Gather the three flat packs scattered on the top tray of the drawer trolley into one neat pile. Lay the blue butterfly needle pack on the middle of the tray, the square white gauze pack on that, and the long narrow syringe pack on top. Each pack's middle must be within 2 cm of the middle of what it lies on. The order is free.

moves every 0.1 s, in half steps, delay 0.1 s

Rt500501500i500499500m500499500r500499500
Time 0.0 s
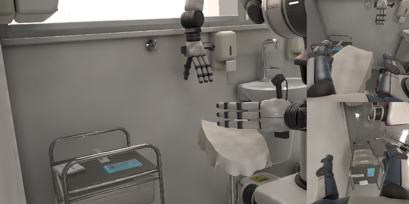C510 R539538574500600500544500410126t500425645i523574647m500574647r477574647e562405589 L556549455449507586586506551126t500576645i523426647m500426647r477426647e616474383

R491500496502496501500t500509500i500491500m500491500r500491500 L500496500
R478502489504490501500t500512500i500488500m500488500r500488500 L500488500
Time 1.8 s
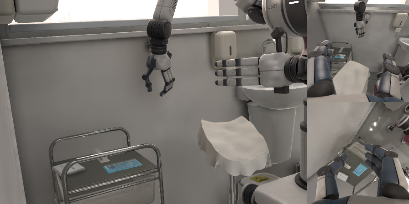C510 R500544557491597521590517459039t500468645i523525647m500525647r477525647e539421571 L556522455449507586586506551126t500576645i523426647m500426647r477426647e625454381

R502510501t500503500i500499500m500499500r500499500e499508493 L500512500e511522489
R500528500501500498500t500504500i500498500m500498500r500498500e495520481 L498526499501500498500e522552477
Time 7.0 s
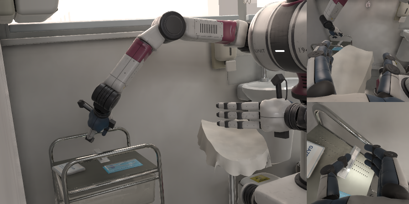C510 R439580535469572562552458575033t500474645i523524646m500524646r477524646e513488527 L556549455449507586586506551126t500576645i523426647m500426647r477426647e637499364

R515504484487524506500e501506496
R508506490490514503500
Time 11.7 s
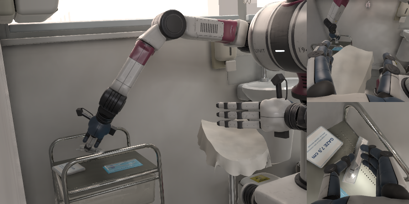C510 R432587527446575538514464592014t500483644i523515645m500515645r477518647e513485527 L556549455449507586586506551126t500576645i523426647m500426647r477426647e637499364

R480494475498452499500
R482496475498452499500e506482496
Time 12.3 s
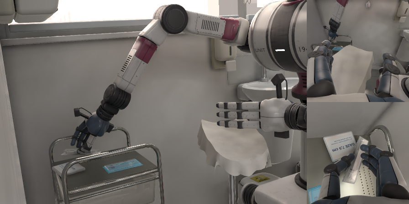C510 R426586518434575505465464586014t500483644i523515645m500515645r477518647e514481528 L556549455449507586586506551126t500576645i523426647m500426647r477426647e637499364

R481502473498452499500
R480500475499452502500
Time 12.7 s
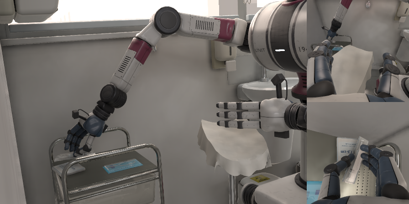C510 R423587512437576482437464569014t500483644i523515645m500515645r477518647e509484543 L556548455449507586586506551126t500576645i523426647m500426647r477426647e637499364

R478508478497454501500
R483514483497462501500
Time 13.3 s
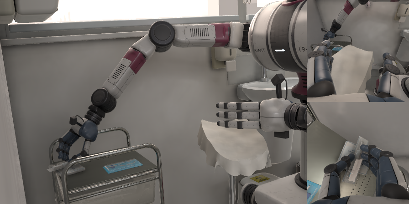C510 R419592507445575464419464547014t500483644i523515645m500515645r477518647e506496551 L556549455449507586586506551126t500576645i523426647m500426647r477426647e637499364

hold
hold
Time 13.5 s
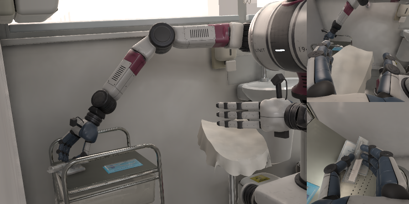C510 R419592507445575464419464547014t500483644i523515645m500515645r477518647e506496552 L556548455449507586586506551126t500576645i523426647m500426647r477426647e637499364

Rt500502499r500495498
R501498498t500501500r500498500
Rt500499500i500501500m500501500r500501500
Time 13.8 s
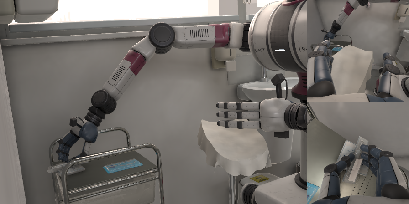C510 R419592507445575464420464547014t500483644i523515645m500515645r477518647e506496552 L556549455449507586586506551126t500576645i523426647m500426647r477426647e637499364

R500496500t500498500i500503500m500503500r500502500
Rt500496500i500504500m500504500r500503500
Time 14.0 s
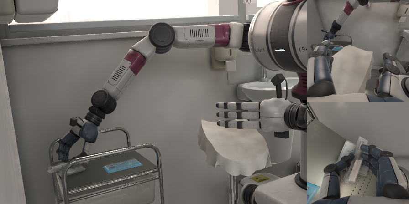C510 R419592507445575464420464547015t500482645i523515645m500515645r477519647e506496552 L556549455449507586586506551126t500576645i523426647m500426647r477426647e637499364

Rt500495500i500505500m500505500r500504500
Rt500494500i500505501m500505501r500504500
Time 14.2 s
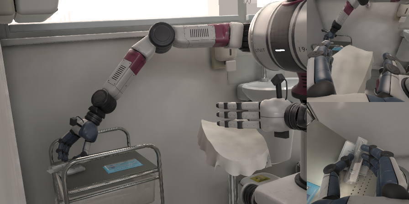C510 R419592507445575464420464547019t500480644i523517645m500517645r477520647e506496552 L556549455449507586586506551126t500576645i523426647m500426647r477426647e637499364

Ri500505501m500505501
R500498500t500495500i500505501m500505501r500503499
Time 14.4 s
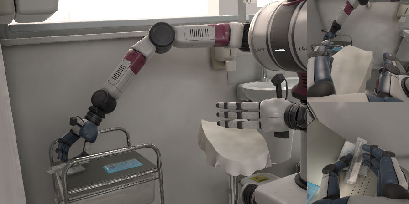C510 R419592507445575464420464547025t500477645i523520646m500520646r477523647e506496552 L556549455449507586586506551126t500576645i523426647m500426647r477426647e637499364

R502490501t500489500i500512500m500512500r500510499
R504478501t500482500i500518500m500518500r500517499
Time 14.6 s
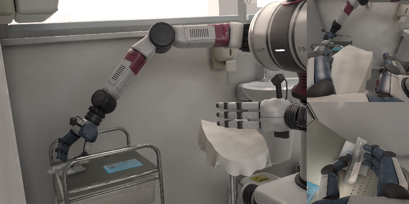C510 R419591507445575464420464547030t500475645i523523646m500523646r477524647e506495552 L556549455449507586586506551126t500576645i523426647m500426647r477426647e637499364

R505462504i500516500m500516500r500515500
R513454505499502497500t500489500
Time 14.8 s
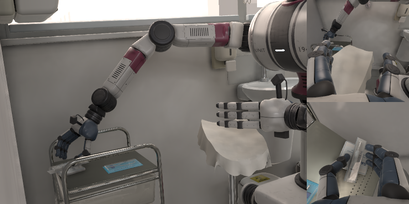C510 R419589507445575464420464547050t500466645i523533646m500533646r477534646e507491553 L556549455449507586586506551126t500576645i523426647m500426647r477426647e637499364

R536454506495510496500
R562460508492518493500
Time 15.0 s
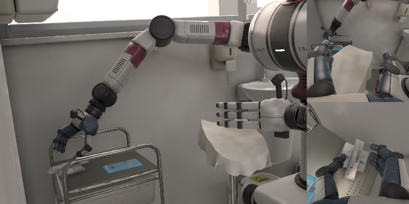C510 R421583508445575464420465549062t500460645i523539646m500539646r477540646e508484555 L556549455449507586586506551126t500576645i523426647m500426647r477426647e637499364

R583474508490522492500
R592492507490524492500
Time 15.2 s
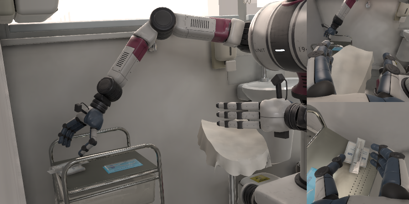C510 R429579509444575465423469556064t500459645i523540646m500540646r477540647e509477560 L556548455449507586586506551126t500576645i523426647m500426647r477426647e637499364

R595508506493524491500
R593518505493524491500
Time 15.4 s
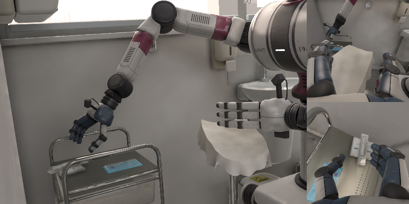C510 R439579510443576468428473564064t500458645i523540646m500540646r477540647e510475565 L556549455449507586586506551126t500576645i523426647m500426647r477426647e637499364

R588524501494520493500
R575528500495518496500
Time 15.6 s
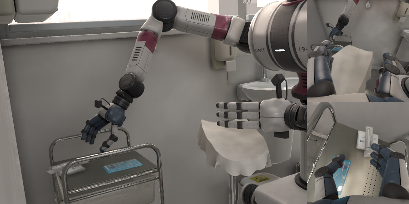C510 R449581510442576471433476570064t500458645i523540646m500540646r477540646e511475569 L556549455449507586586506551126t500576645i523426647m500426647r477426647e637499364

R556524499497514497500
R539516500497508497500
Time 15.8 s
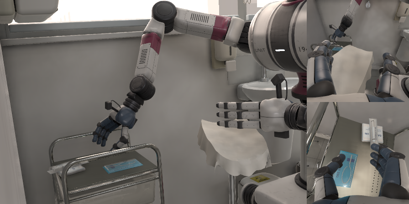C510 R456584510442577473437478575064t500458645i523540646m500540646r477540646e510477571 L556549455449507586586506551126t500576645i523426647m500426647r477426647e637499364

R520508499
hold
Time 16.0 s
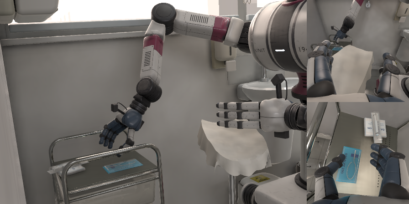C510 R459585510442577474439479576064t500458645i523540646m500540646r477540647e510478572 L556549455449507586586506551126t500576645i523426647m500426647r477426647e637499364

hold
hold
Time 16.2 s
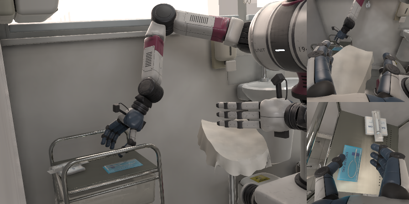C510 R460586510442577474439479576064t500458645i523540646m500540646r477540647e510478571 L556549455449507586586506551126t500576645i523426647m500426647r477426647e637499364

R496506499
R491516494
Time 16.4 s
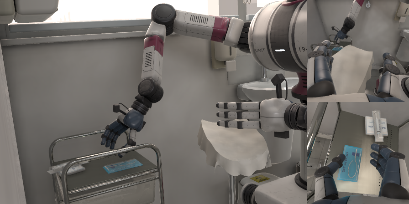C510 R459586510442577474439479576064t500458645i523540646m500540646r477540647e510478571 L556548455449507586586506551126t500576645i523426647m500426647r477426647e637499364

R488528487
R487534480
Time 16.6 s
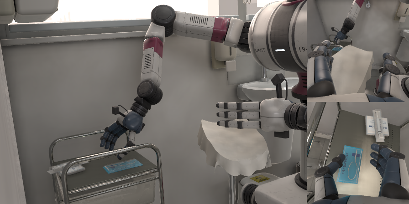C510 R458589508442577474438480576064t500458645i523540646m500540646r477540646e509481569 L556549455449507586586506551126t500576645i523426647m500426647r477426647e637499364

R492534477
R500532478e491534484
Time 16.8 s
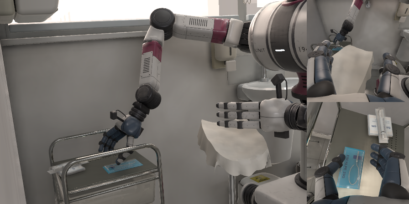C510 R457593506442577474438480576064t500458645i523540646m500540646r477540647e508484566 L556549455449507586586506551126t500576645i523426647m500426647r477426647e637499364

R503526486
R501520496
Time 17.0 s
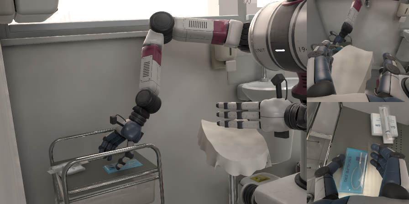C510 R457596505442577474439479576064t500458645i523540646m500540646r477540646e507487565 L556549455449507586586506551126t500576645i523426647m500426647r477426647e637499364

hold
hold
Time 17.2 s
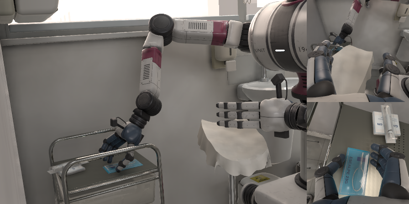C510 R457596504442577474439480576064t500459645i523540646m500540646r477540647e507488565 L556548455449507586586506551126t500576645i523426647m500426647r477426647e637499364

hold
hold
Rt500504500i500496500m500496500r500496500
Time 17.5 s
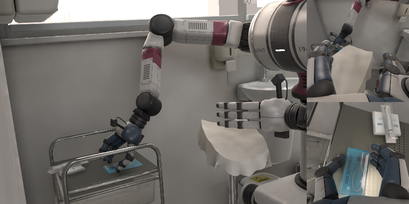C510 R457596504442577473438480576063t500459645i523540646m500540646r477540647e507488566 L556549455449507586586506551126t500576645i523426647m500426647r477426647e637499364

Rt500505500i500495500m500495500r500495500
R499504502
Rt500505500i500495500m500495500r500495500
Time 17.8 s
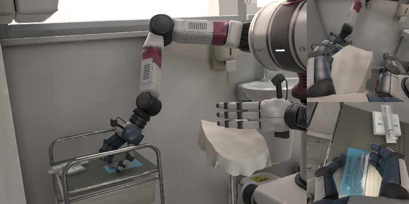C510 R457596504442577473438480576058t500461645i523537646m500537646r477537647e507488566 L556549455449507586586506551126t500576645i523426647m500426647r477426647e637499364

Rt500502500i500499500m500499500r500499500
Rt500505500i500498500m500498500r500498500
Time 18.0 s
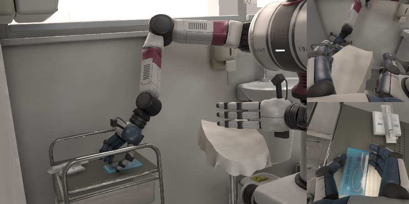C510 R457596504442577473438480576054t500463645i523534646m500534646r477535647e507488565 L556549455449507586586506551126t500576645i523426647m500426647r477426647e637499364

R499504502502502501500i500498500m500498500r500498500
R493504506502506501500
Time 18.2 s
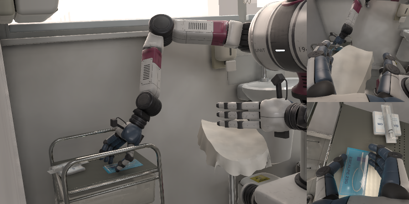C510 R457596504442577474439480576052t500464645i523534647m500534647r477535647e507488565 L556548455449507586586506551126t500576645i523426647m500426647r477426647e637499364

R486502509502512501500t500504500i500498500m500498500r500496500
R476502516500518500500i500498500m500498500
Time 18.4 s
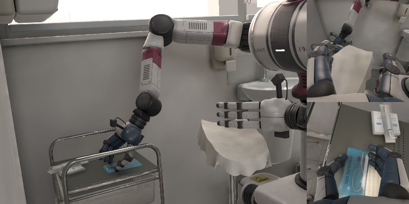C510 R456596505441577476442480579050t500465645i523533647m500533647r477535647e507488564 L556548455449507586586506551126t500576645i523426647m500426647r477426647e637499364

R468502522500524500500t500504500i500498500m500498500r500495500
R465502523500530500500i500498500m500498500
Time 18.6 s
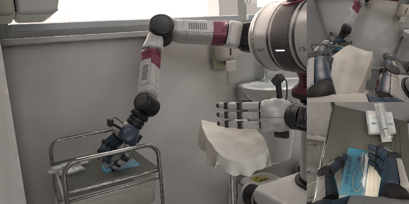C510 R453596507439577481448480583049t500466645i523532647m500532647r477535647e507489563 L556549455449507586586506551126t500576645i523426647m500426647r477426647e637499364

R462502524502532501500
R462502524502532501500t500503500
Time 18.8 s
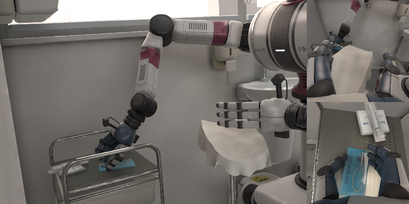C510 R449596510437577488458480589047t500466645i523531647m500531647r477535647e507489561 L556548455449507586586506551126t500576645i523426647m500426647r477426647e637499364

R462502524500530500500t500502500r500496500
R463502522500530500500t500501500
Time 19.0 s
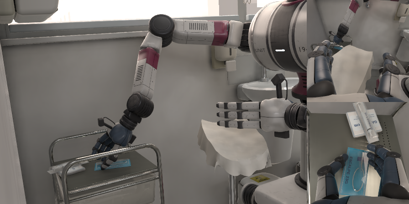C510 R445596513436577495468480593047t500466645i523531647m500531647r477535647e507489558 L556548455449507586586506551126t500576645i523426647m500426647r477426647e637499364

R466502521500528500500i500501500m500501500r500497500
R472502515500522500500t500501500
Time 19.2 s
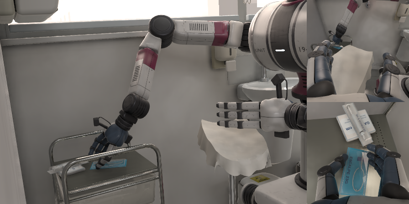C510 R441596515436577502478480596048t500466645i523531647m500531647r477535647e507490556 L556549455449507586586506551126t500576645i523426647m500426647r477426647e637499364

R480502511502514501500
Rt500501500
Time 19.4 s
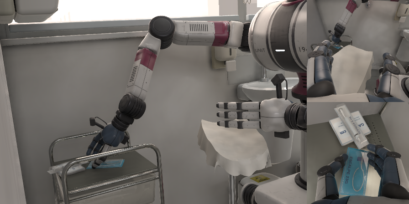C510 R439596516437577505484480597048t500465645i523531647m500531647r477535647e506491555 L556549455449507586586506551126t500576645i523426647m500426647r477426647e637499364

R497504503500502500500
hold
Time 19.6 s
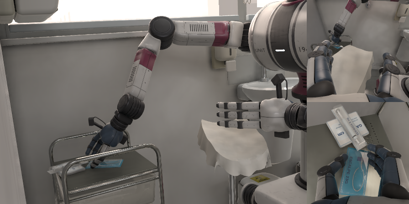C510 R439596516437577506485480597049t500465645i523532647m500532647r477535647e506491555 L556548455449507586586506551126t500576645i523426647m500426647r477426647e637499364

hold
R500502500t500501500r500498500
R498500499t500501500r500499500
R498498499t500499500i500501500m500501500r500501500
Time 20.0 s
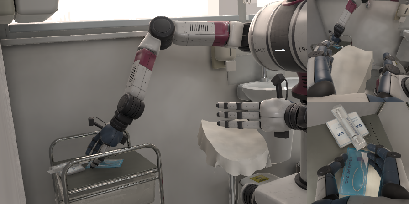C510 R439596516437577506485480597049t500465645i523532647m500532647r477535647e506491555 L556549455449507586586506551126t500576645i523426647m500426647r477426647e637499364

R500494500t500497500i500503500m500503500r500502500
R502486501t500496500i500504500m500504500r500504500
